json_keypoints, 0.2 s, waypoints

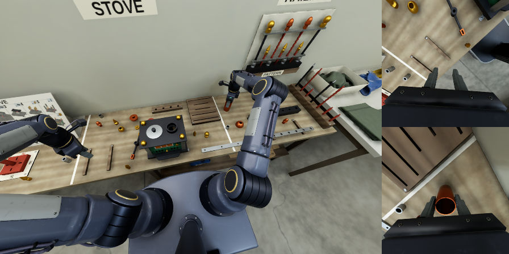R 609 -406 70, 0 0 -100, 83 -56 0, 46. L 341 411 201, 1 0 -100, -78 -63 -1, 36. Base. Camera 41 -14 758, 52 -11 -85, -20 -98 0
{"right": {"points": [609.4, -406.2, 189.6, 582.1, -387.8, 69.5, 636.7, -424.9, 69.6]}, "left": {"points": [340.3, 410.8, 321.0, 319.2, 393.4, 200.8, 363.0, 428.7, 201.2]}, "base": [0.0, 0.0, 0.000]}

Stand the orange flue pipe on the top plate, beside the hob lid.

{"right": {"points": [609.6, -406.4, 189.6, 585.9, -390.4, 69.6, 633.0, -422.4, 69.6]}, "left": {"points": [340.4, 410.8, 321.0, 319.3, 393.3, 200.8, 363.1, 428.7, 201.2]}, "base": [0.0, -0.1, 0.000]}
